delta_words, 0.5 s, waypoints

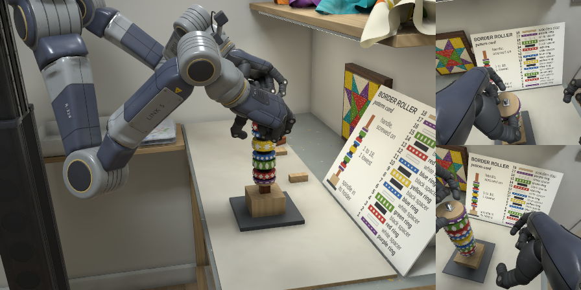R 72 294 817, -2 88 47, 100 0 4, 38, tips 15 10 114, 15 83 115, 6 43 74, -10 40 66, -22 39 59. L 88 263 936, 18 86 -47, -94 1 -34, 33, tips 16 -14 109, 15 -80 110, 7 -44 68, -10 -40 60, -22 -40 55. Base. Camera 544, -2 35 94, 100 5 0

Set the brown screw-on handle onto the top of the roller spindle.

R right 0 open 1t500500500i499500500m500500500r500500500l500500500 L left 7 up 5 away 25 tipaway 0 open 1t500500500i500500500m500501505r500500505l500500503 B500500500
